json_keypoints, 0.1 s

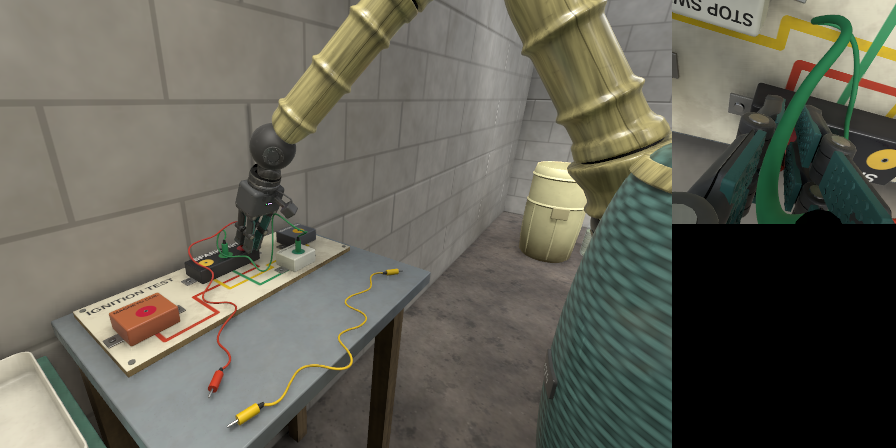R 781 -148 912, 38 -6 -92, 22 97 3, 12. Camera 316 399 1221, 39 -85 -36, -91 -42 2
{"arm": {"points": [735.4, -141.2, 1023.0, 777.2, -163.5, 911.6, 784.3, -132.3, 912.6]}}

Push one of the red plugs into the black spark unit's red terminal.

{"arm": {"points": [738.5, -142.4, 1010.0, 779.6, -158.0, 897.9, 784.1, -138.4, 898.6]}}
